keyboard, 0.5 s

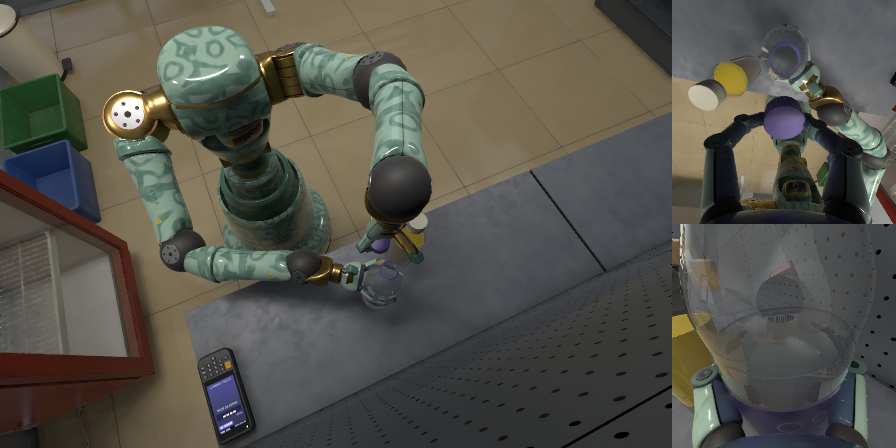R 104 631 138, 98 2 -19, -19 0 -98, 46, tips 0 -30 96, 0 27 97. L 64 489 172, 0 100 0, -85 0 -52, 23, tips 0 17 96, 0 -17 93. Camera 750, 0 92 38, 100 0 0

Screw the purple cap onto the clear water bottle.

R> a21 f8 w25 x15 L> x15
